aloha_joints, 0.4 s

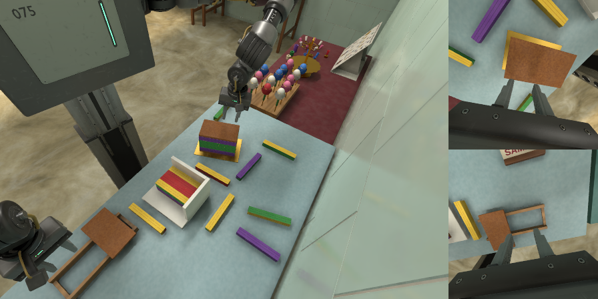R joints 95 43 -124 129 -63 -16 -22, 380 -290 156, 0 0 -100, 22 -98 0, 42. L joints 92 61 -123 136 -66 -15 -74, 299 360 152, -10 -3 -99, -80 -59 10, 39. Torso joints 916. Base. Camera 708 -108 741, -41 45 -79, 69 72 5
[1.604, 1.060, -2.154, 2.366, -1.152, -0.268, -1.283, 0.35, 1.653, 0.748, -2.162, 2.244, -1.098, -0.276, -0.379, 0.38, 0.916, 0.000, 0.000, 0.000]

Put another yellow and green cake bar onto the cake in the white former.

[1.425, 1.382, -2.161, 2.420, -1.115, -0.421, -1.904, 0.35, 1.653, 0.749, -2.162, 2.241, -1.098, -0.274, -0.383, 0.38, 0.916, 0.000, 0.000, 0.000]
